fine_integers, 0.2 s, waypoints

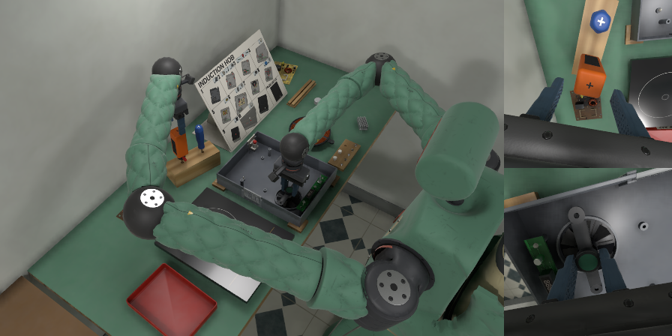R 535 -51 65, 0 0 -100, 99 11 0, 31. L 898 100 252, 0 0 -100, -98 21 0, 64. Base. Camera 1 787 1289, 42 -51 -75, -76 -64 0
53454,-5138,6458,-20976,-23387,-48,3067,89768,9957,25233,19763,-24366,-37,6402,0,0,0

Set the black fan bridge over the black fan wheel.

53350,-5119,5521,-21047,-23372,75,2068,89757,9920,25246,19675,-24473,-66,6402,1,-2,-3
